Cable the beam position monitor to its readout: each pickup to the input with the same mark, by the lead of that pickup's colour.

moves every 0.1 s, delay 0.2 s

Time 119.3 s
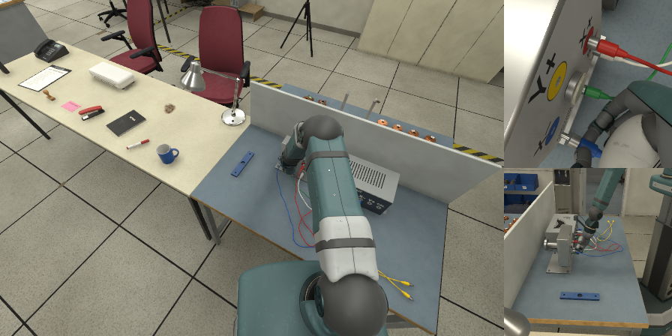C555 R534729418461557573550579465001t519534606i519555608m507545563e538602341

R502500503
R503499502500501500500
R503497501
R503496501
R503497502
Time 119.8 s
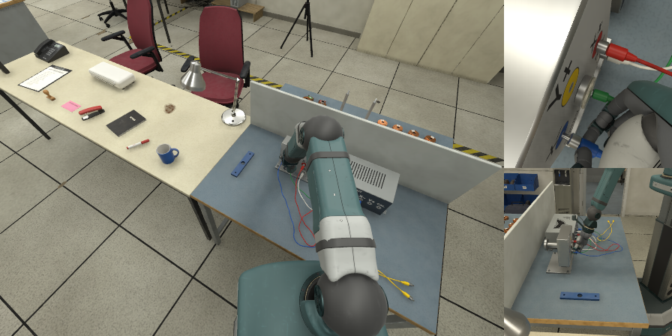C555 R536728420462556573550579465001t518534606i519555608m507545563e539603341

hold
hold
hold
R503496505501501500500t502522485i506475479
R505495508t503523484i507474478
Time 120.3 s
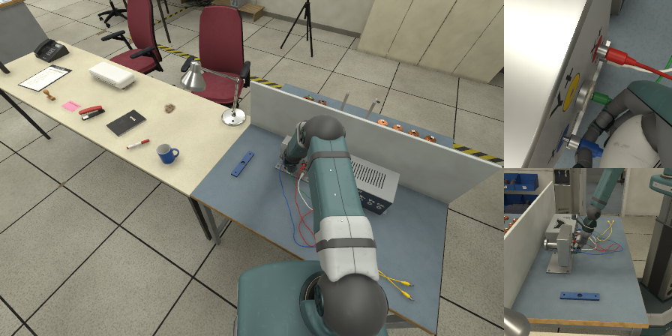C555 R536728420462557573550579465001t518534606i519555608m507545563e540602341

R505495510
R505495511
R504496510
hold
R501497504t505523483i506474479
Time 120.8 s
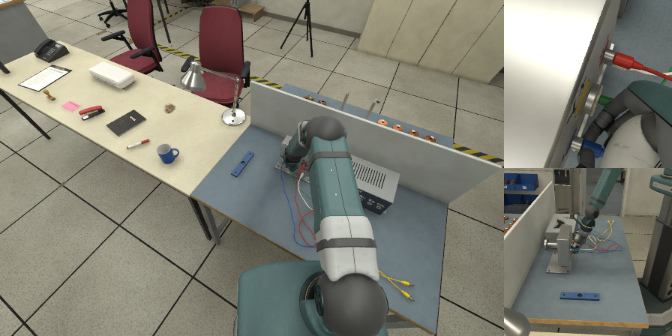C555 R538727422462557573550579464000t515535606i519555608m507545563e541603342

R500498503
R500498502
hold
R501498503500500500500
hold
hold
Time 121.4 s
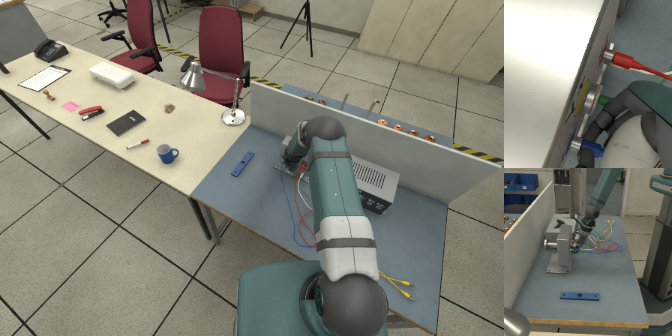C555 R538727421462556574549579465000t516535606i519555608m507545563e540602341

R500498501
R499499499
hold
R500498499
hold
hold
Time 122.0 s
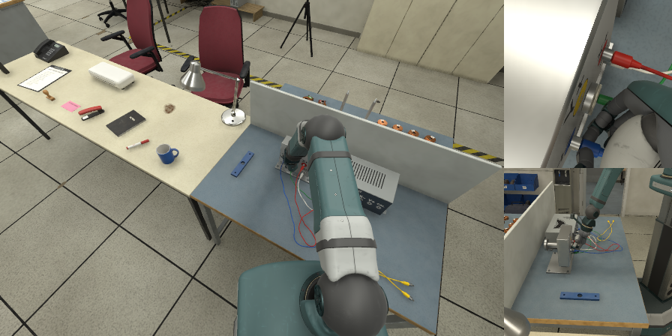C555 R537727421462556574549579464000t517535606i519555608m507545563e540602341

hold
R501499500t503519489i504479485
Rt501507497i502492496
R501500500t500499500i500501500
Rt500497500i499502500
